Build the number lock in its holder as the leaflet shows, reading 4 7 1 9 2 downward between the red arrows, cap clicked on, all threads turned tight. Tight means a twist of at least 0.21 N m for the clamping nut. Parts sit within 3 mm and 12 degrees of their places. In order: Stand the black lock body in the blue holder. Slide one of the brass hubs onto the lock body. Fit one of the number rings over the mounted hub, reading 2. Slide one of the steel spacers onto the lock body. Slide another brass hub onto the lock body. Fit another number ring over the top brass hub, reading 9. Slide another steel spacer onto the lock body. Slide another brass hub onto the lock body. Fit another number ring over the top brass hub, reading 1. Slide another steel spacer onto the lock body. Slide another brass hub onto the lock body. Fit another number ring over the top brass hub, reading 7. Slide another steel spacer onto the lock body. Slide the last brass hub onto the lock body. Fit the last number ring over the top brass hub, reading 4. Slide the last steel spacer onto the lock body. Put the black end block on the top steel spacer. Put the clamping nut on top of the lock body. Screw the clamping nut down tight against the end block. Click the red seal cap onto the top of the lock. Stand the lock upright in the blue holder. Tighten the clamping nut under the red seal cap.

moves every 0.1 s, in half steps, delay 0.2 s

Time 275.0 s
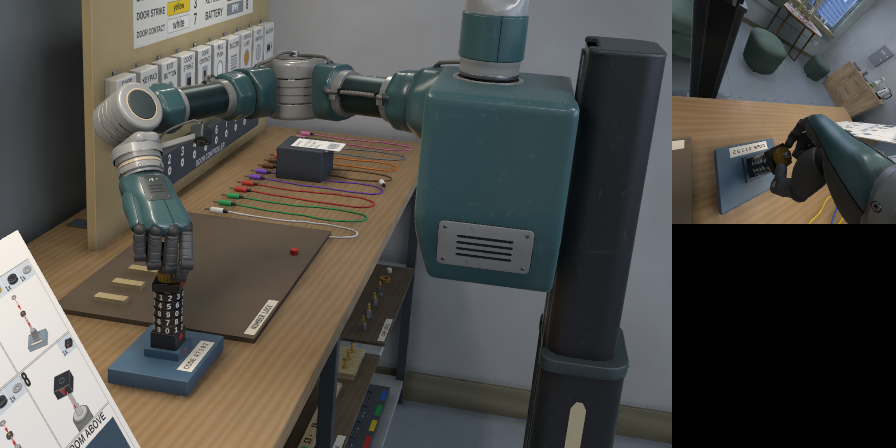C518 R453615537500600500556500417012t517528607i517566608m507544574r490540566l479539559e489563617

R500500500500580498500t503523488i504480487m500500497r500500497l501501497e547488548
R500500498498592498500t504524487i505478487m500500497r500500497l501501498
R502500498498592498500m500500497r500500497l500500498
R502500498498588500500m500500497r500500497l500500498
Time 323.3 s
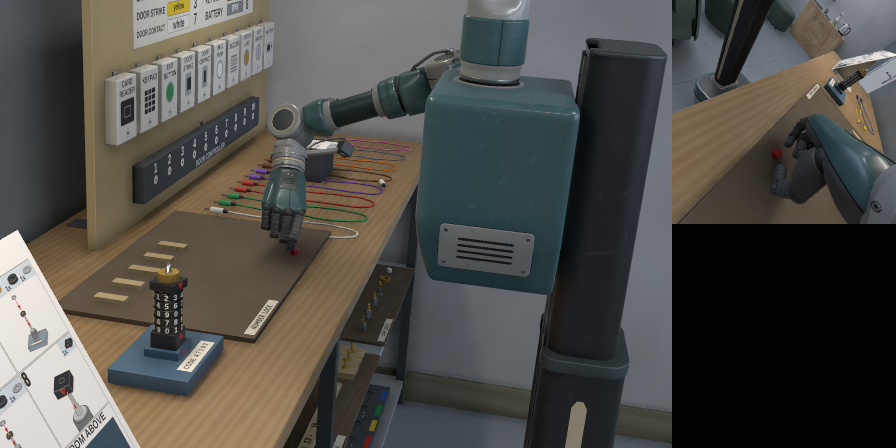C518 R491643645499600500505500400016t517525606i517569608m506544574r490540566l479539560e557562647

R502506496
R502500498
hold
hold
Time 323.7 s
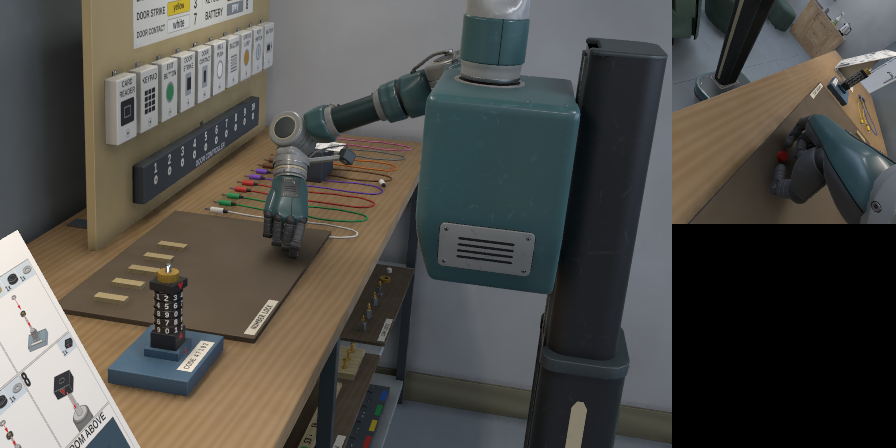C518 R492646644499600500505500400016t517525606i517569608m506544574r490540566l479539560e557562647

hold
Rt500505500i500495500
hold
Ri500495500
Ri501495500
Rt501501500i501495500
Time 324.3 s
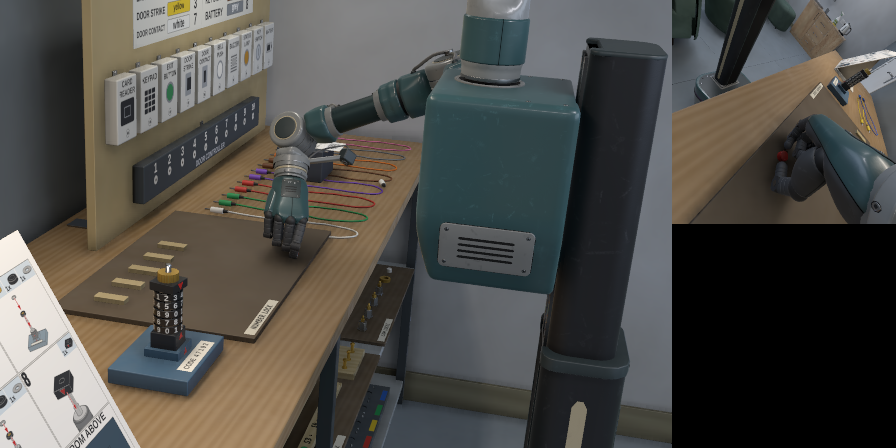C518 R492646644499600500505500400010t517529606i517565608m506544574r490540566l479539560e557562647

Rt501502500i501495500
Rt500503500i500495500
Rt500504500i501495500
Rt500501499i500498498
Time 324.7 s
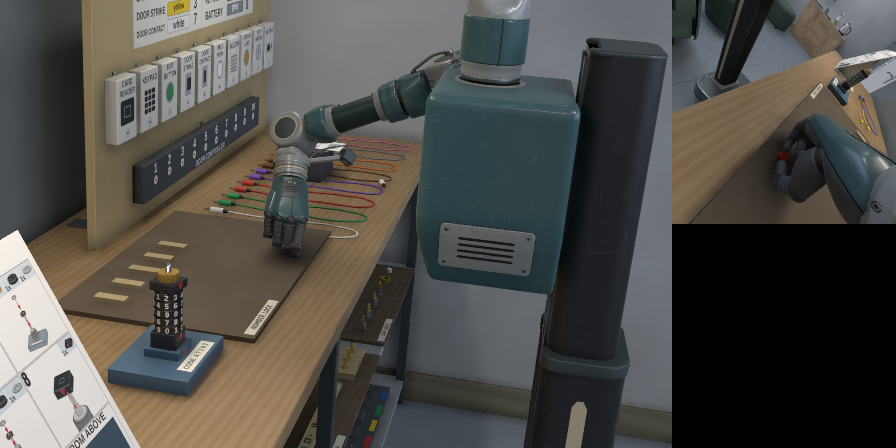C518 R492646644499600500505500400005t518531607i519559608m506544574r490540566l479539560e557562647

Rt501503498i501496497m500500498r500501498l500500498
Rt501505497i501494496m500500497r500500497
Ri501495497m500500497r500500497l501500497
R500492498t500506497i501493497m500500497r500500497
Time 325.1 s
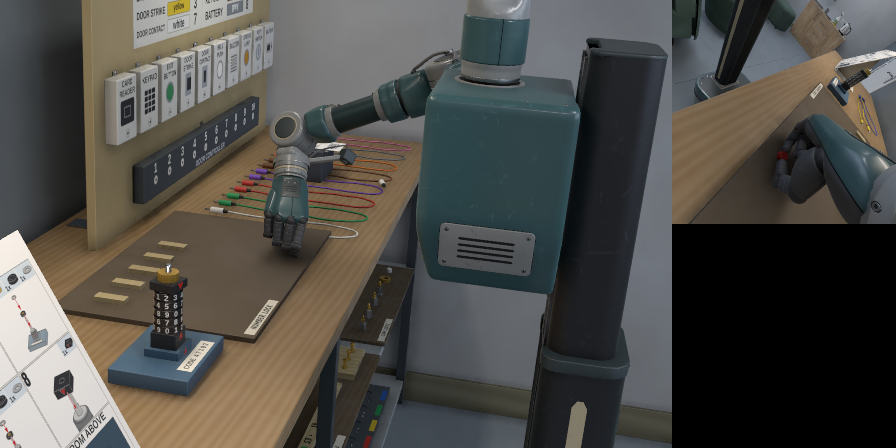C518 R492646644499600500505500400003t518532606i519558608m506544573r490540565l479539558e557562647

R500478498m500500497r500500497l501501497
R498460488m500500497r500500497
R495444474500502500500
R486436452500506498500t500505498m500500497r500501497l500500498
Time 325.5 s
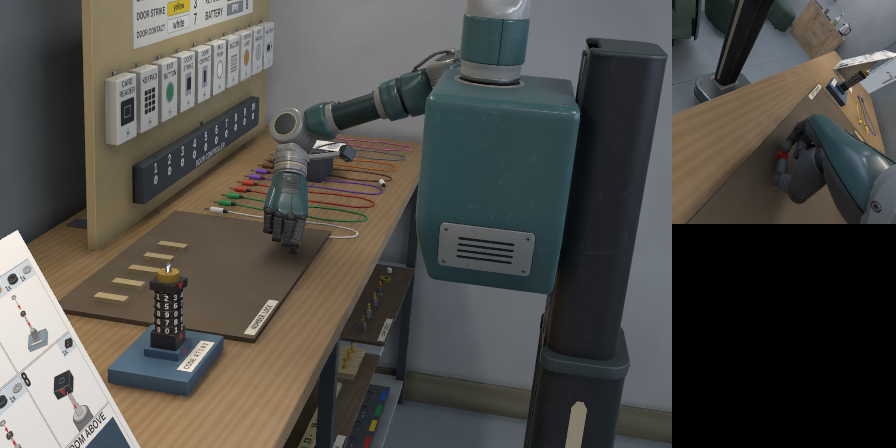C518 R492643644499600500505500400003t518533606i518558608m506544569r490540561l479540555e557562647

R476438427498512498500
R471442411498514500500m500500497r500501497l500500498
R467444407498514500500
R467446405498514500500m500501498r500501498l500501499
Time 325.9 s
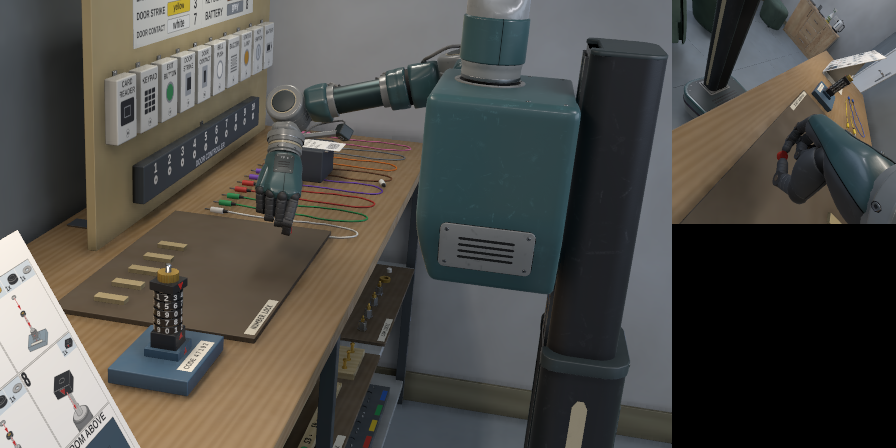C518 R488631633500600500499500400002t518533606i518558609m506544566r490541558l479540553e561560646

R467448403498514500500
R469452401498514500500
R469458401498514500500m500500499r499502499l500501499
R467464399498514500500
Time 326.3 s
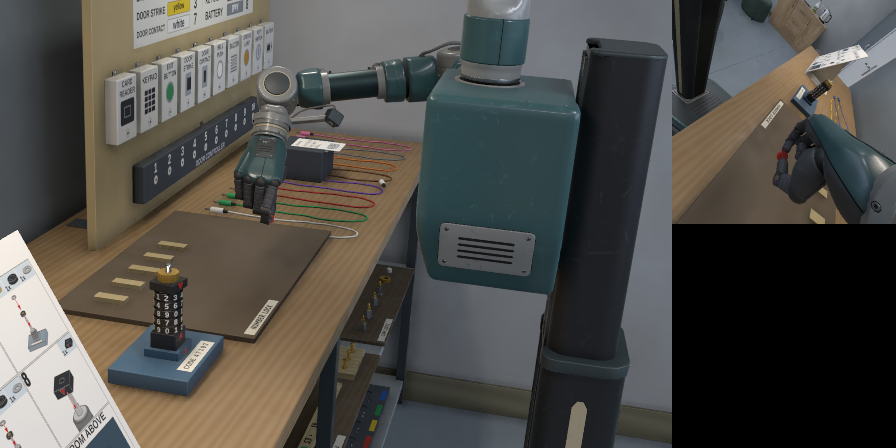C518 R481620614500600501489501401003t518533606i518558609m506545564r490542556l478541551e559559646

R465466399498514500500
R465472397498514500500
R465476395498514500500
R467480395498514500500
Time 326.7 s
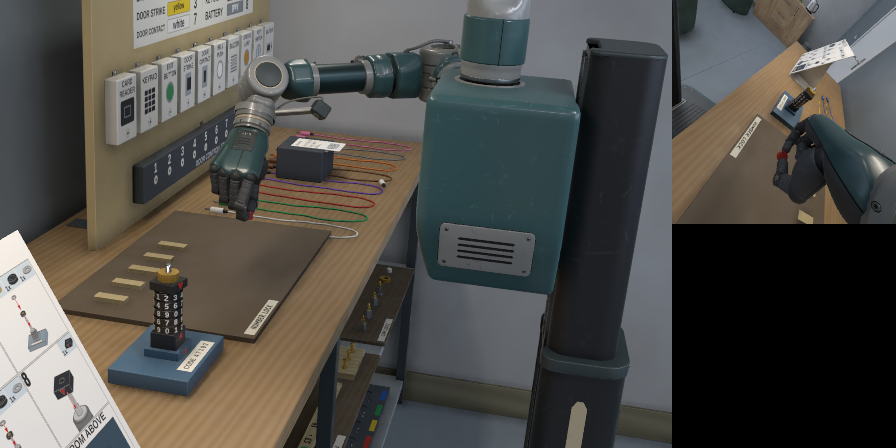C518 R473613593500600500479500402003t518533606i518558609m506545563r490543556l478542551e551559647

R465482395500514500500
R465484395500514500500
R465484393498514500500
R467484397498514500500
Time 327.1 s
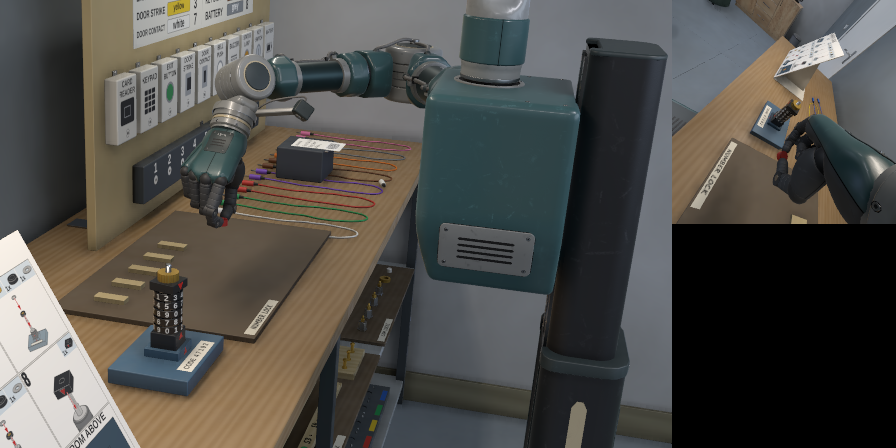C518 R465609572500600501469501405003t518533606i518558609m506545563r490543556l478542551e537560645

R469488399500512500500
R471496405500512500500
R473504413500512500500
R476508427498510502500
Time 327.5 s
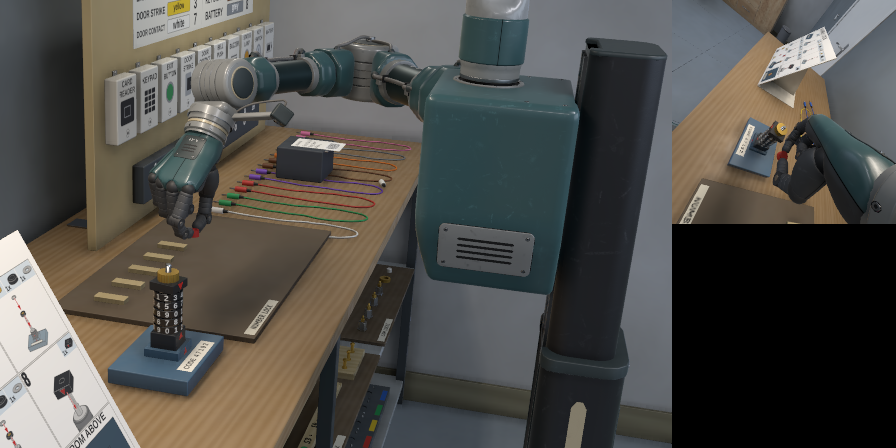C518 R457607551500600501460501408003t518533606i518558609m506545563r490543556l478542551e518559639

R484510445498508502500
R491508468
R499504484500502500500
hold
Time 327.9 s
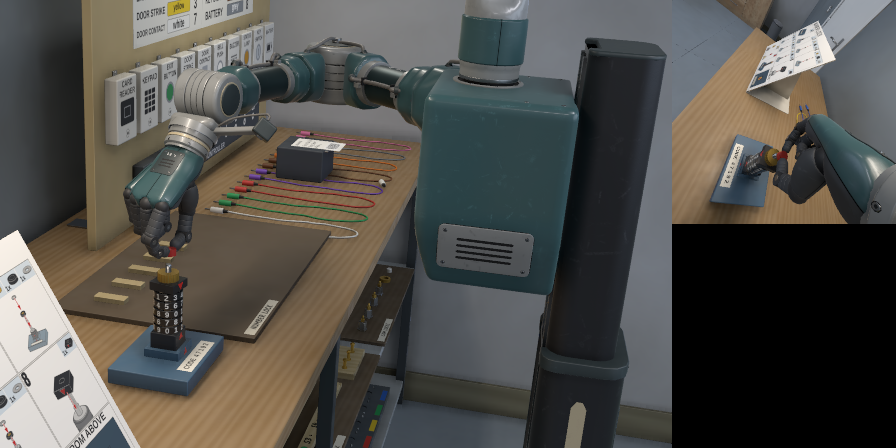C518 R453609538500600500454500411003t518533606i518558609m506545563r490543556l478542551e504559631

R502500498
hold
R500504498t502511495i503487492m500500501r500499501l501500501e502512502
R502514500t502518489i504480486m500500502r500499502
R502518502t503522486i505477483m500500501r500500501
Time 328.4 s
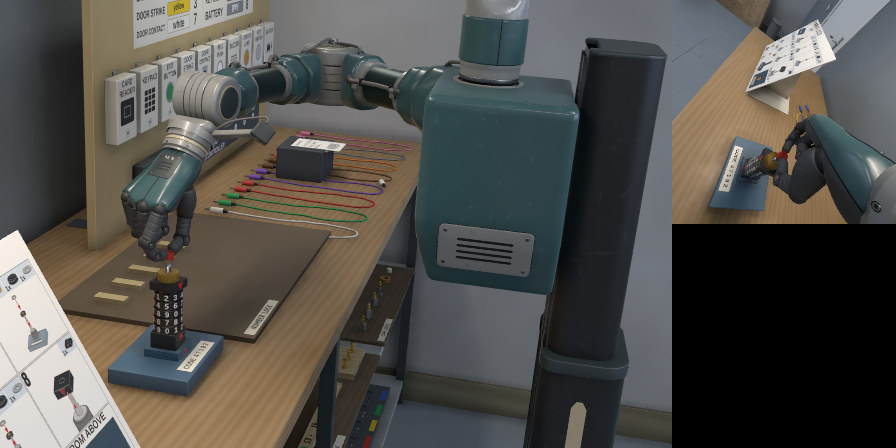C518 R452609537500600500454500411003t518533606i518558609m506545563r490543556l478542551e503559630

R502518500t504523485i506476482
R502518498t504524485m500500499r500501499
R502516498l500500499
R500518500
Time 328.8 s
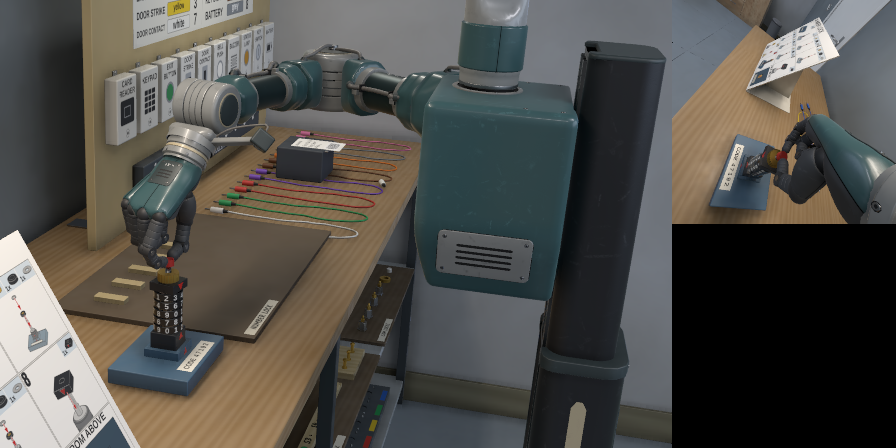C518 R452613537500600500454500411002t517534606i518557609m506545564r490543557l478542552e503563630

R500522498
R502524498
hold
hold
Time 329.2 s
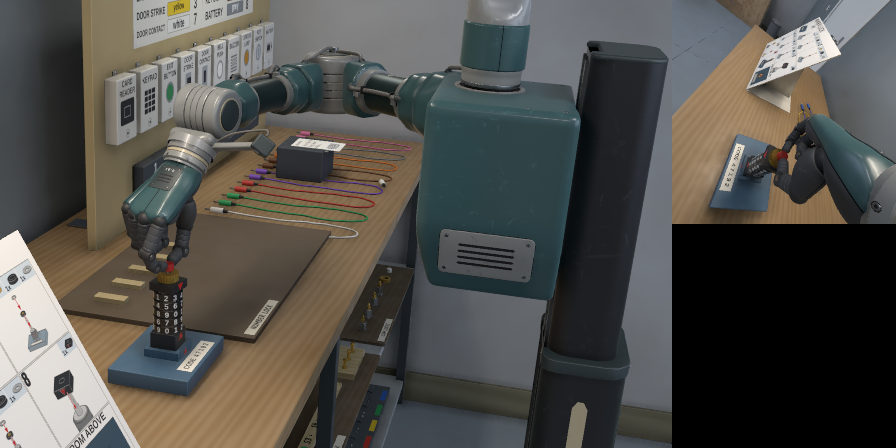C518 R452613537499600499454499411002t517534606i518558608m506545563r490543556l478542551e503563630

R502516500
R502510500
R502504498
R502498498
R502492498
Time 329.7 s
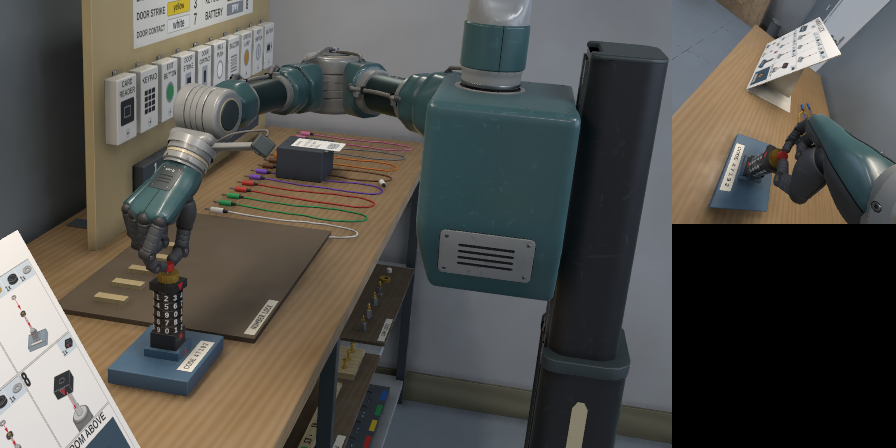C518 R452613537499600500454499411002t517534606i518558608m506545563r490543556l478542551e503563630

R502486498
R502486498
Rt504524483
hold
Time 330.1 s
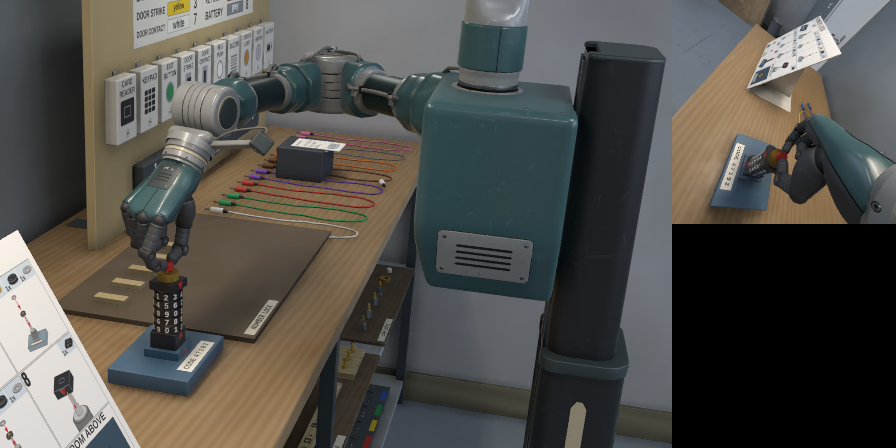C518 R452612537500600500454500411002t517533607i518557609m506545563r490543556l478542551e503563630

hold
hold
R500488498
R500480498
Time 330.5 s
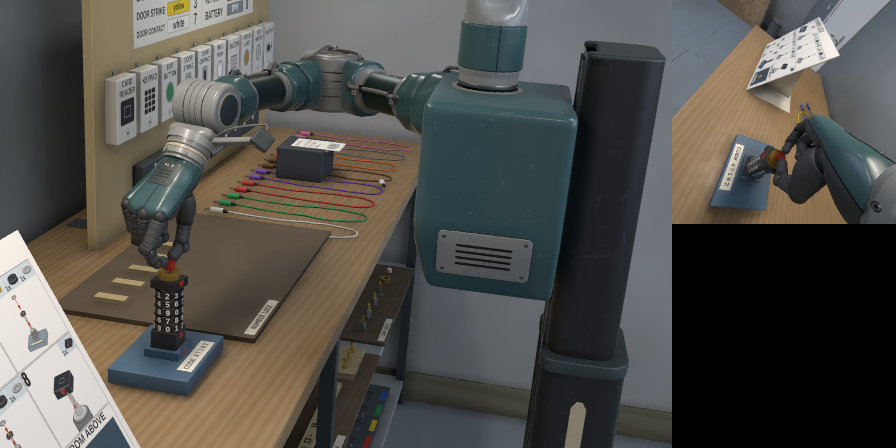C518 R452612537500600500454500411002t517533608i518556609m506545563r490543556l478542551e503562630

R502482496
hold
R502496498
hold
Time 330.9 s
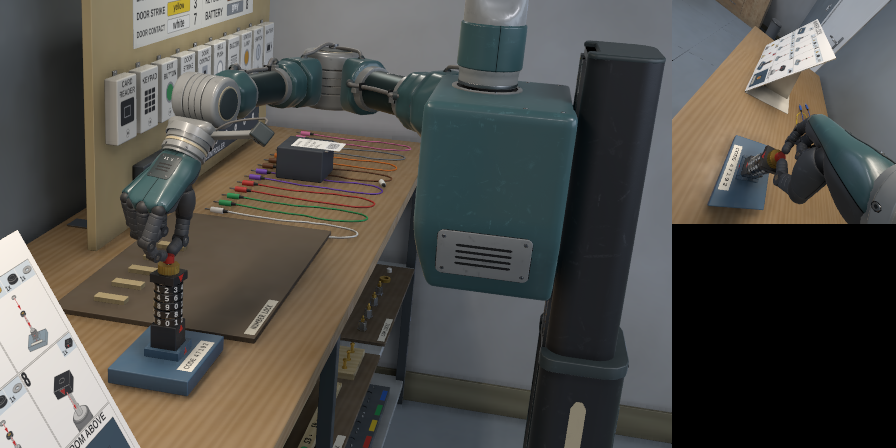C518 R452609537500600500454500411002t517533608i518556609m506545563r490543556l478542551e503561630

hold
R498502498t503525481i505478482
R496506498
R498510498
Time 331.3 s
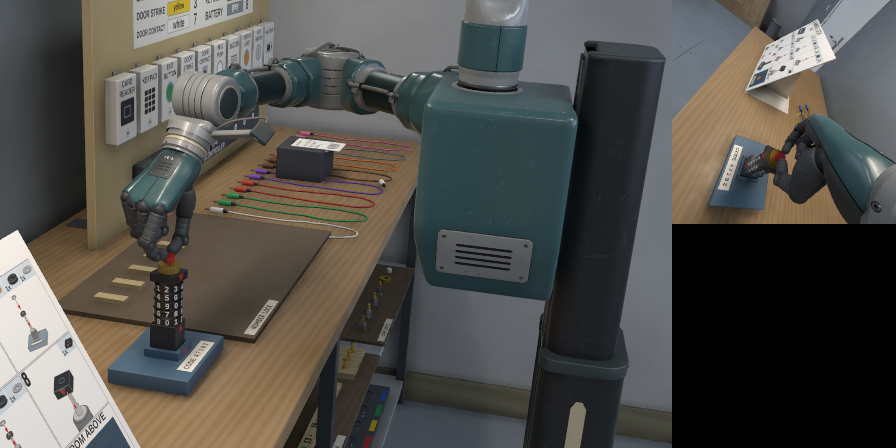C518 R452609538500600500454500411002t517533608i518556609m506545563r490543556l478542551e503561630

R500512498
R502508498
R502506498
R502510498
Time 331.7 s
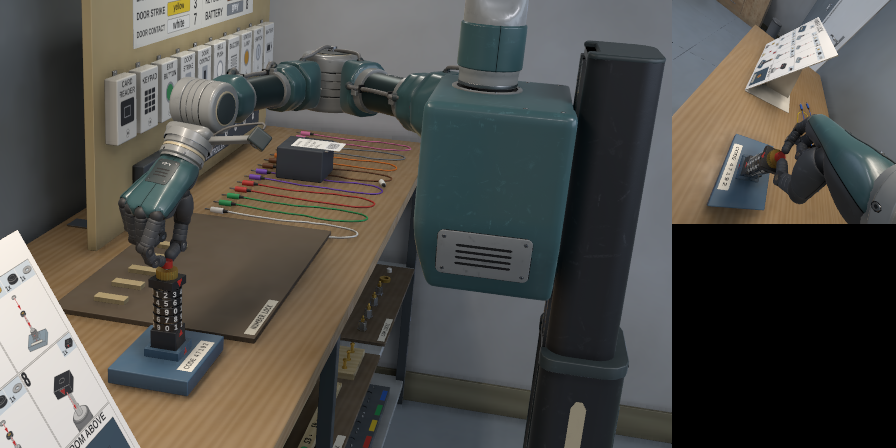C518 R451612538500600500454500411002t517534608i519557609m506545563r490543556l478542551e503563630

R502514498
R500518498
R500522498
hold
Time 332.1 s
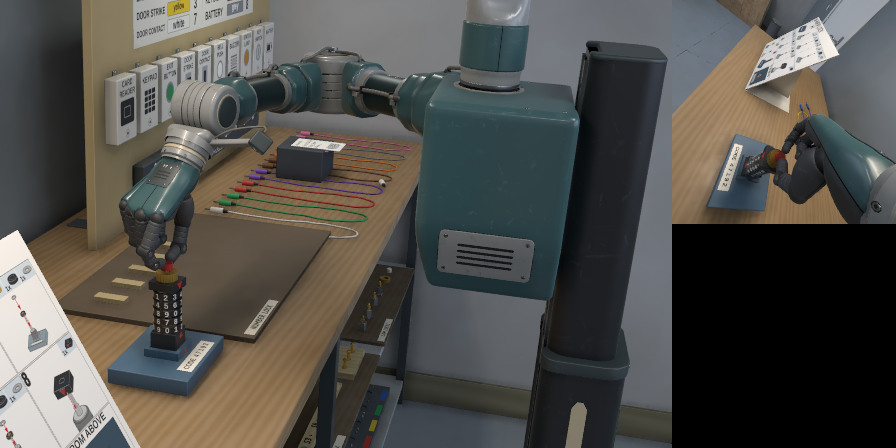C518 R452612537499600500454499411002t517534608i519557609m506545563r490543556l478542551e503563630

R502522500t503524484
hold
hold
R502522498510500494500e490494494
R502522498516500491500e479490483
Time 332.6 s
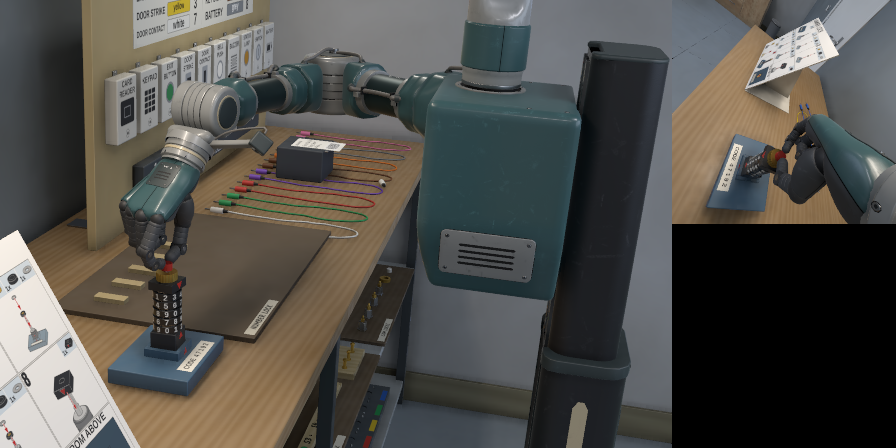C518 R451612537499600499454499411002t517534607i519557608m506545563r490543556l478542551e503563630

R500522500506500496500e494502494
R500520502492500504500e520520515
R502520502482500509500e531528521
R502520500482500507500e529526519
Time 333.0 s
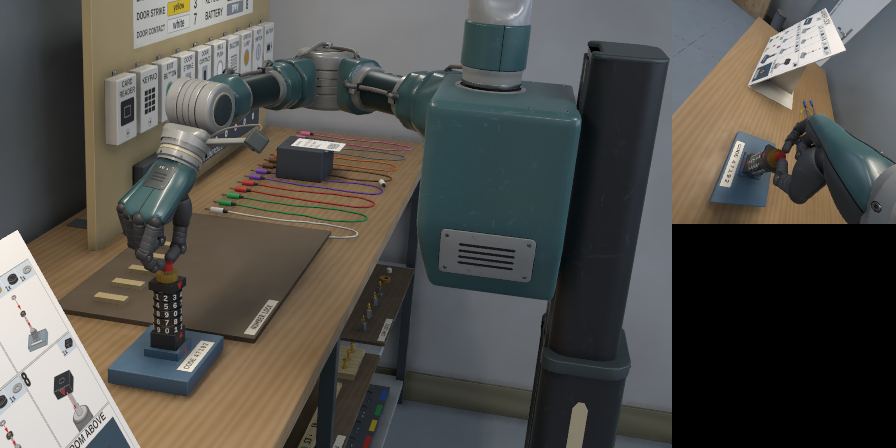C518 R451612537501600504454505411002t517533607i519557608m506545563r490543556l478542551e501561628

R502520498496500500500
R502520498512500494500
hold
R502520500506500496500
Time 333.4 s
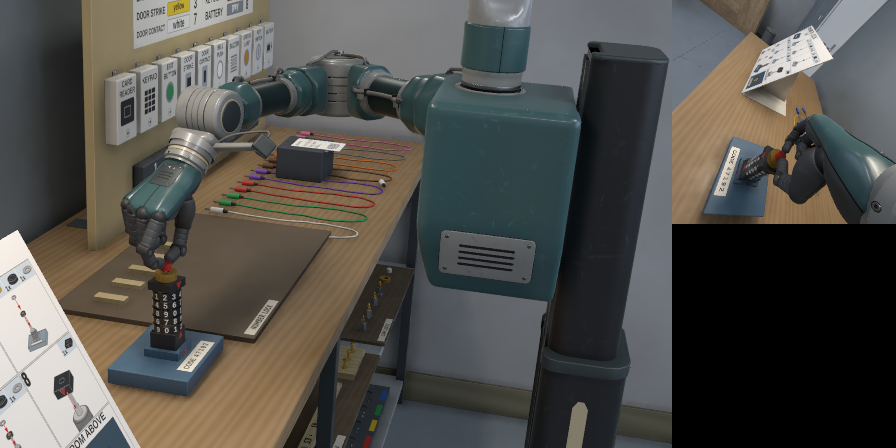C518 R451612537497600494454494412002t517534606i519557608m506545563r490543556l478542551e505564631

R502520500
hold
hold
R502514500
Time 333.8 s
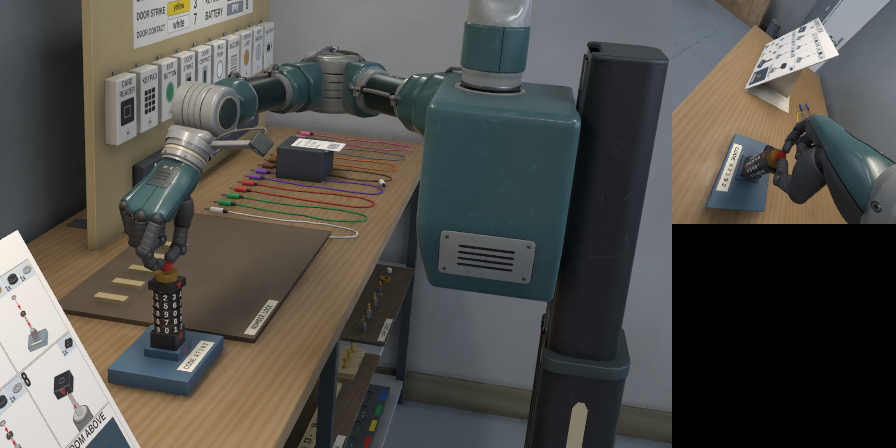C518 R451612537498600499454499411002t517534607i519557608m506545563r490543556l478542551e503563630

R502508500
R502500498502500498500
R502494498
R502488498
R504484498
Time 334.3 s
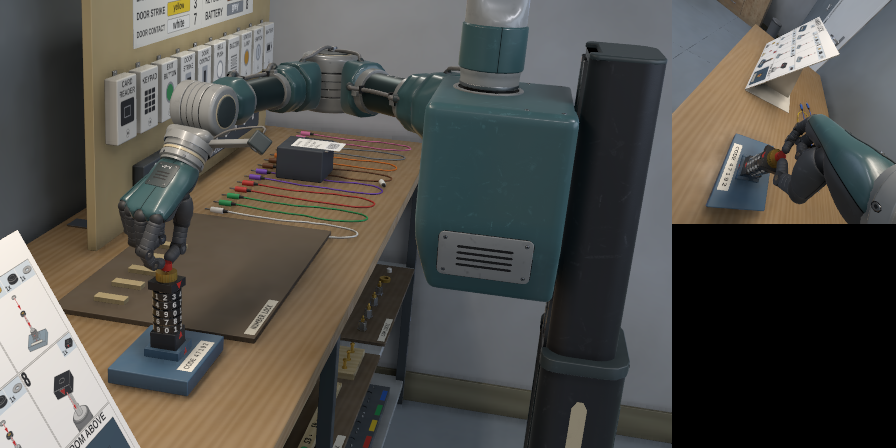C518 R451612537500600500454500411002t517534607i519557609m506545563r490543556l478542551e503562630

R504484498
Rt504524482i505478482
hold
hold
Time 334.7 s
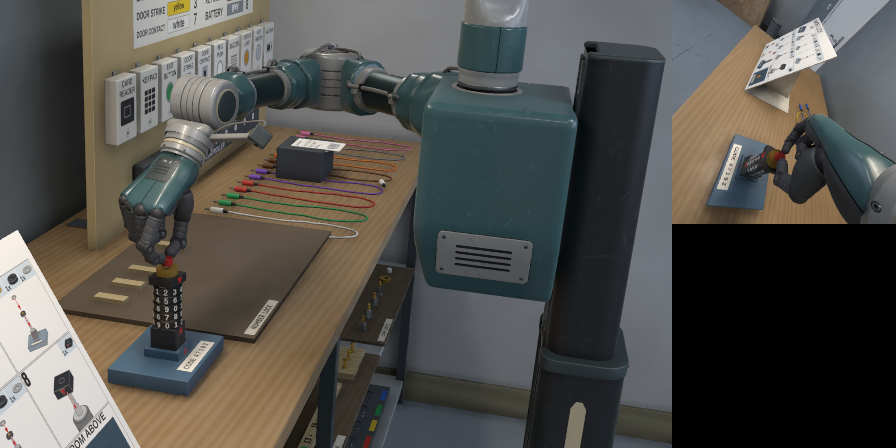C518 R451610538500600500454500411002t517533608i519556609m506545563r490543556l478542551e503562630

hold
hold
R502498496
hold
hold
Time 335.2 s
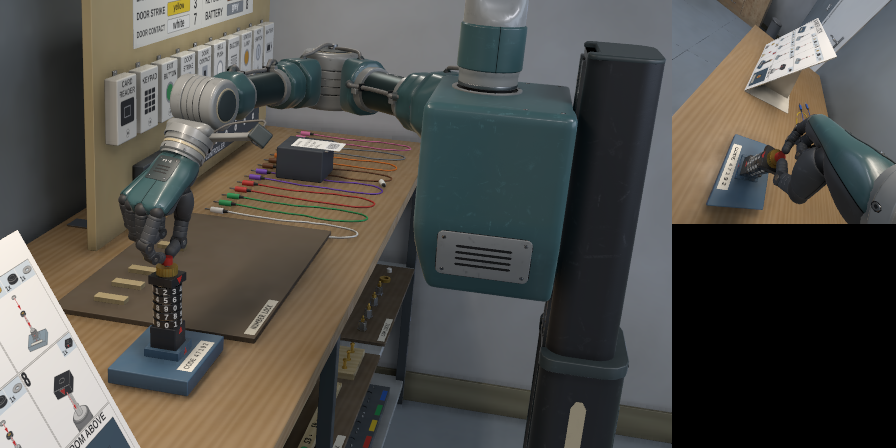C518 R451610538500600500454500411002t518534608i518556609m506545563r490543556l478542551e503561630

hold
R502490498
R502482498
hold
R502490496
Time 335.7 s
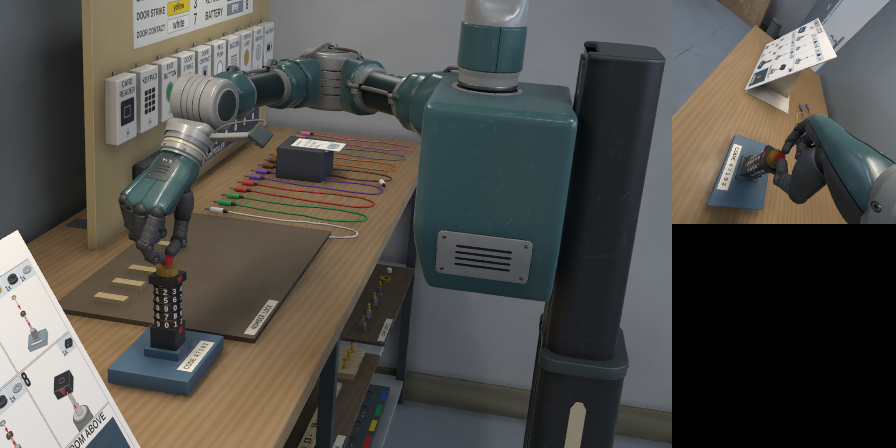C518 R451610538500600500454500411002t518534608i518556609m506545563r490543556l478542551e503561630

hold
hold
R502496498
hold
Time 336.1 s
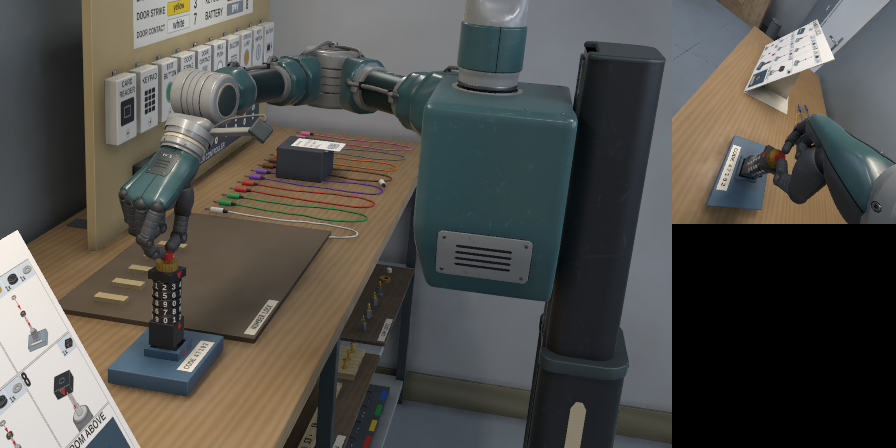C518 R451608537500600500454500411002t518534608i518556609m506545563r490543556l478542551e503561630

hold
hold
hold
R502504498
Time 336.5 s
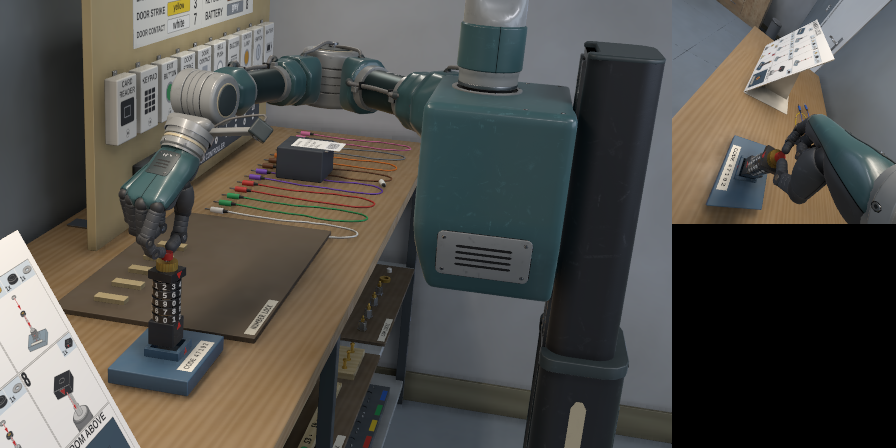C518 R451608538499600500454500411002t518534608i518556609m506545563r490543556l478542551e503561630

R502512498
R502516498
R502520500
R502524500
R500530500
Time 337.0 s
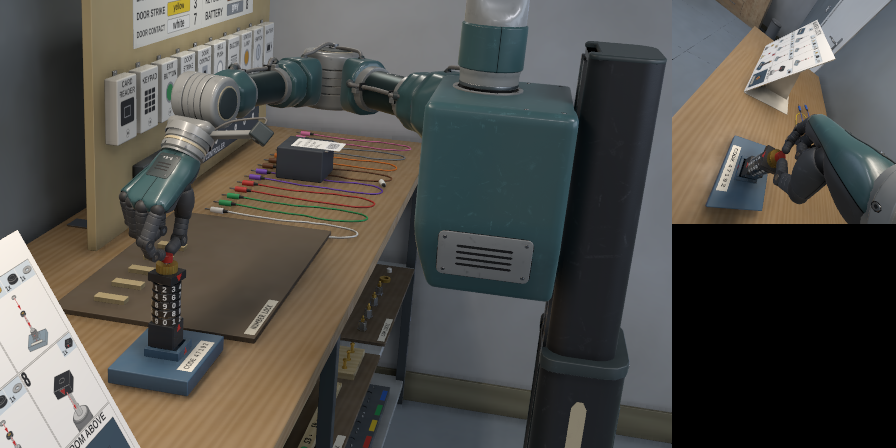C518 R452609537499600500454499411002t518534608i518557609m506545563r490543556l478542551e503561630

R500534500
R500538500
R500542500
R500544500t503523485i505476485
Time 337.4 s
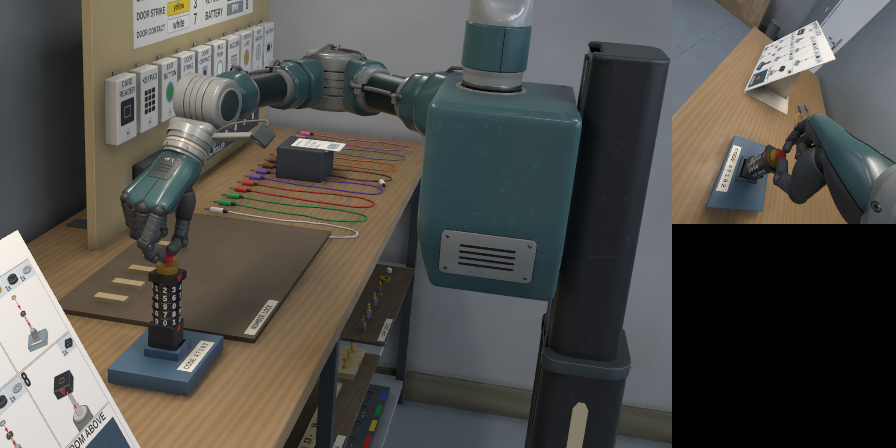C518 R452610537498600499454499411002t518534606i518558607m506545563r490543556l478542551e503562630

R500544500
hold
hold
Rt502517490i503484490
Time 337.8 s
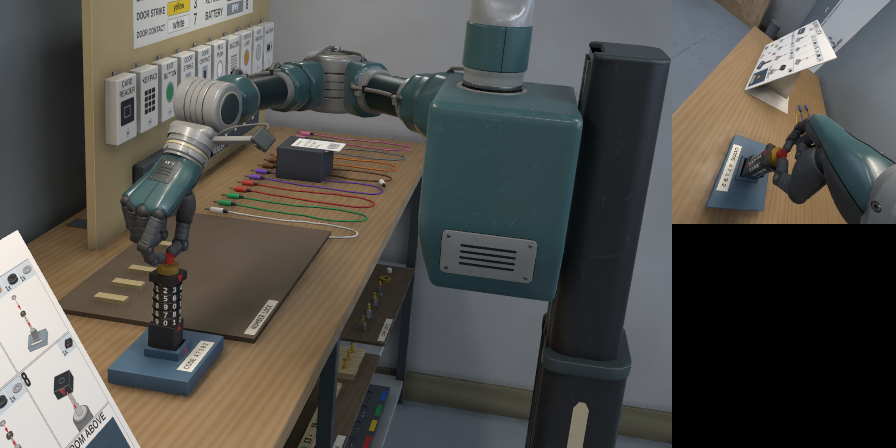C518 R452611537498600499454499411002t518534605i519558607m506545563r490543556l478542551e503563630

R504506500t503518489i504483489m500501499
Rt499500503i499501503m500499511r500497510l501497509
R504500498t499503502
Rt501504498i501497498m500499508r500498507l500499506
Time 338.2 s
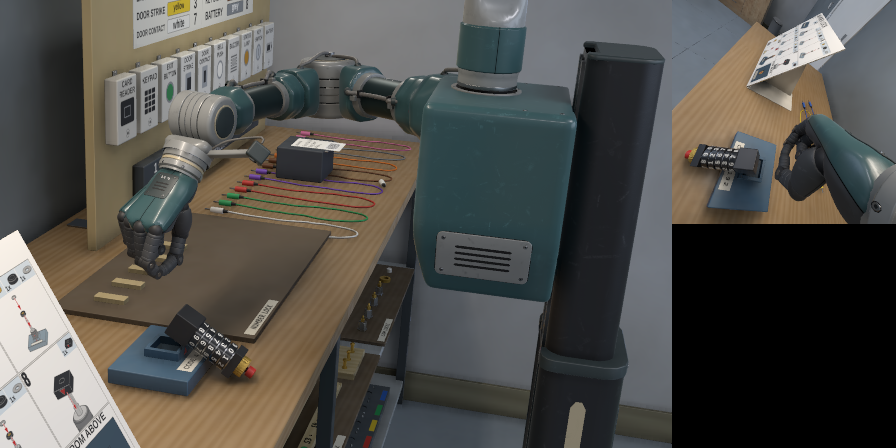C518 R451616537500600500454500411000t518540604i520549606m506545563r490543556l478542551e503565630

Rt502514491i503487491m500501500r500500499l500501500
R502500498t504521484i505480483m500500497r500500497l501500497
Rt503518487i503483487m500500497r500500497l501501497
Rt503512491i503488491m500500497r500500497
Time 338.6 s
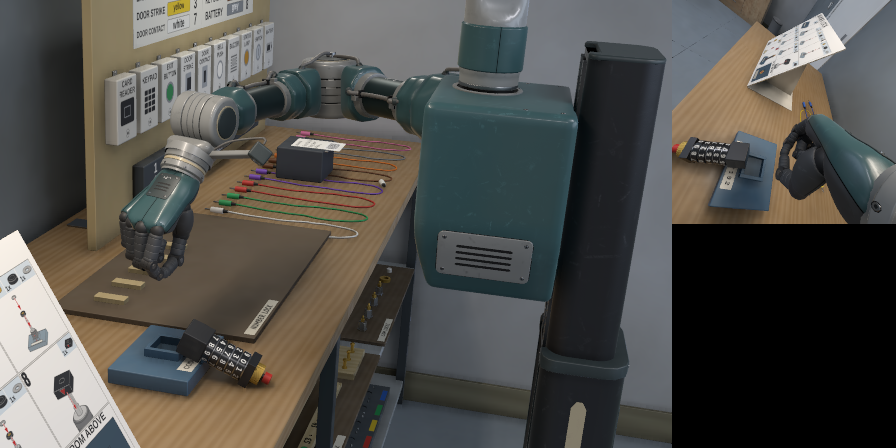C518 R452616538500600500454500411000t517541606i520550607m507543573r490540565l479539559e503565630

Rt502508494i502492494m500500497r500500497l500500498
Rt501503497i501497498m500500497r500500497l500500498
Rt500499499i500501500m500500497r500501497l500500498
Rm500500497l500501498
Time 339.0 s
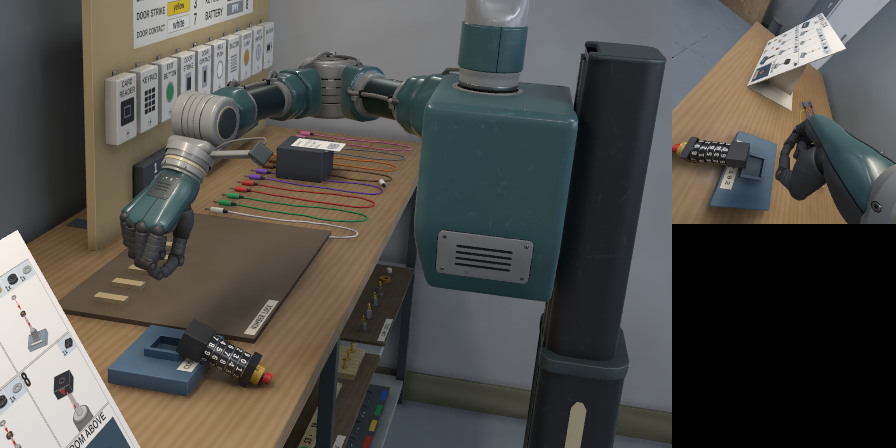C518 R452616538500600500454500411000t517540606i519550607m507544568r490540560l479540555e503565630

Ri500501500m500501498
R500502498t501502499i501498499m500500501r500501501l500500501e502494502
Rt502511493i502490493e500492498
Rt504519487i504483486m500500501r500501500l500500501e502488500
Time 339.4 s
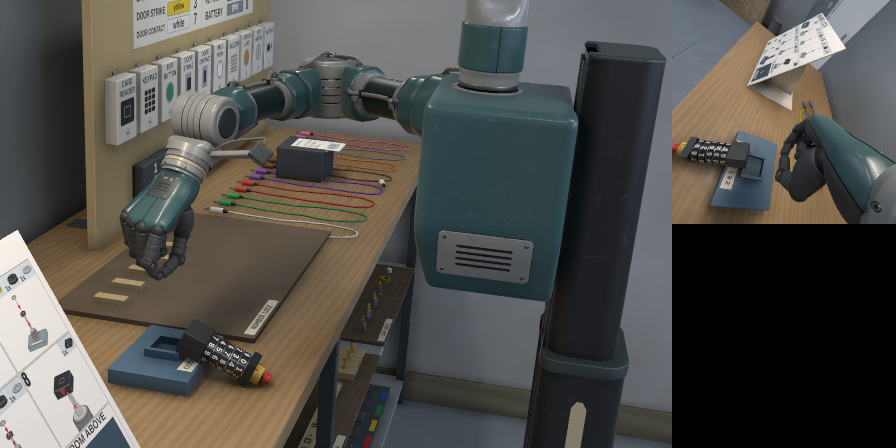C518 R452616538500600500454500411000t517539605i520552607m507544565r490541558l478541553e503565630

Rt503518488i504484487m500500497r500501497l500501498e502486500
Rt502513492i503489492e502482500
Rt502508495i502493495m500500497e502482498
Rt501503497i501497498m500500497r500501498l500501498e502478498
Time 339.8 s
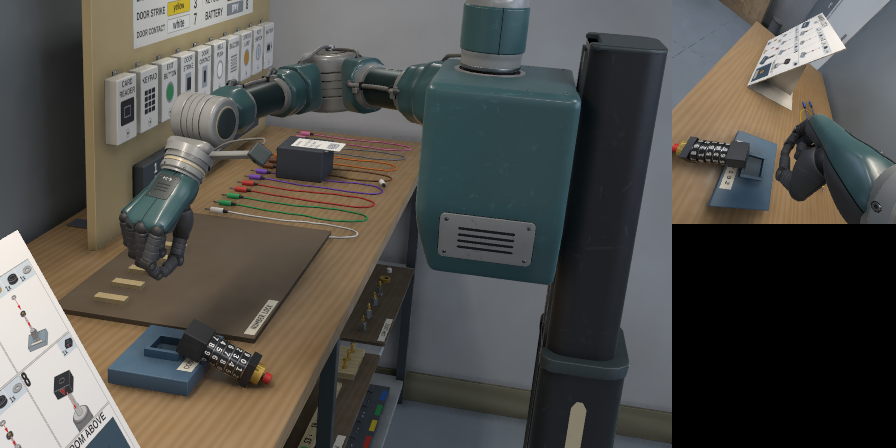C518 R452616538500600500454500411000t517540605i520550606m507544564r490542557l478541552e503561630

Rt500498500i500502501r499501498e502478498
Rm500501500r499501499e502478498
R500500498i500502501m500501503r500499502l501499502e502478498
Rt501506496i501495496m500500505r500499504l501498503e502478496
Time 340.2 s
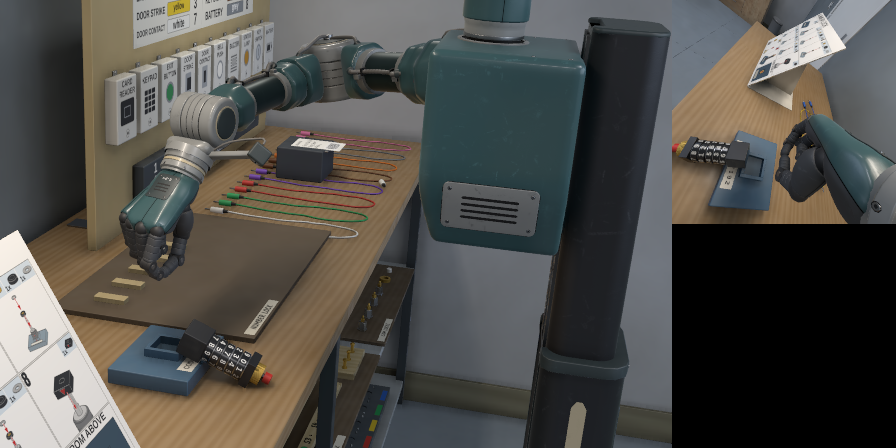C518 R452616538500600500454500411000t517539605i520551606m507544561r490543555l478542550e503558629

Rt503515491i504486490e502480498
R502500498t504520486i505482485m500500501r500500501l500500501e502484498
R500498498t503517489i504485488m500500497r500501497l500501498e502486498
Rt502512492i503490492r500501497e500486498
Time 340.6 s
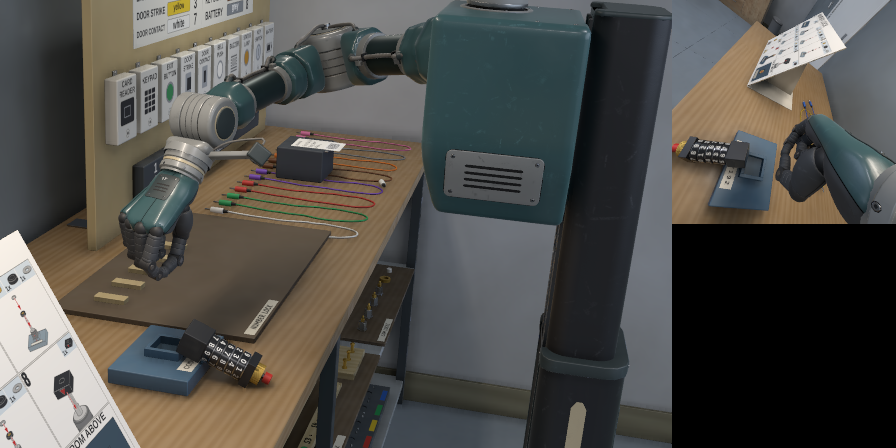C518 R452616538500600500454500411000t517540603i520550605m507544566r490542559l478540553e503553628

Rt502507496i503494496m500500497
Rt501502498i501498498m500501497r500501498l500501498
Rt501497501i501502501r500501498
Rt500496501i500503501m500501500r500500499l500501500
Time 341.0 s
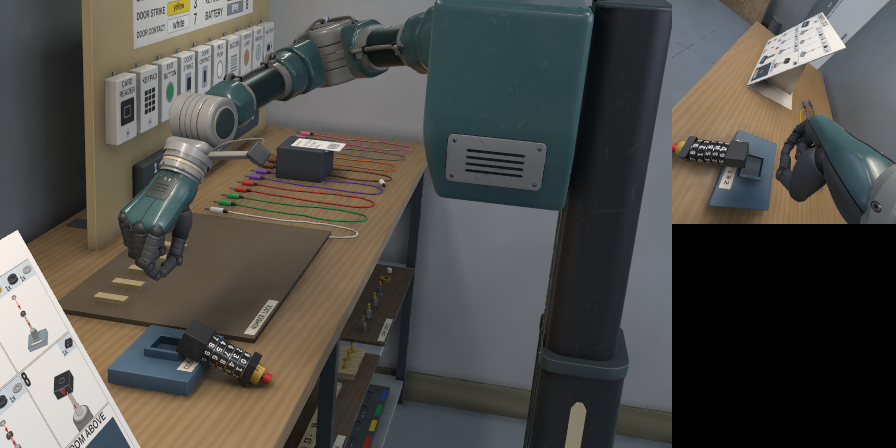C518 R452616538500600500454500411000t517540604i520550606m507544562r490543556l478541551e503551628

Ri500502501m500499503r500499502l501499502
Rt501504498i501496498m500499505r500498504l501498504
Rt502514493i503488492r500499502l500499501
R512500494502498504500t502510496i501492495m499500503r500499502l500500501
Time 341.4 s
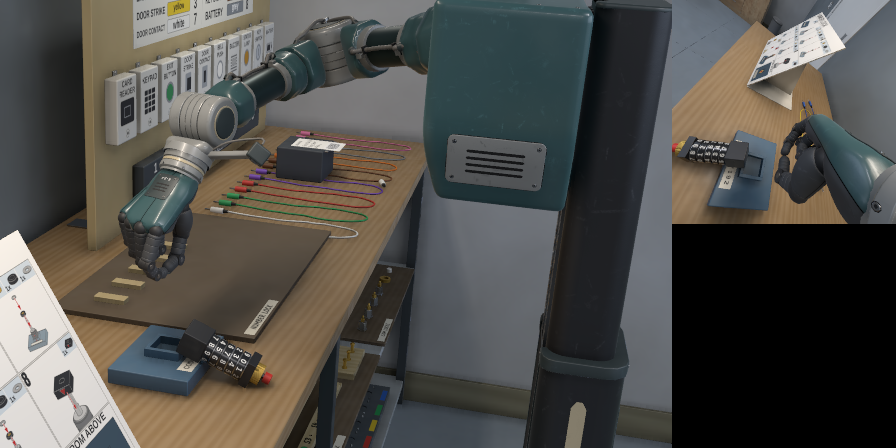C518 R452616538500600500454500411000t517537604i520553607m507545563r490543556l478542551e503551628

R530502489506494510500t499493503i499508502m499499505r500500502l500500502
R551506484509490516500t497478505i497525503m500500505r500499507l501498506
R567510482511486522500t497473504i497526503m500500504r500500505l501499503
R573512480511484526500t498481501i497521501m500501503l500500502
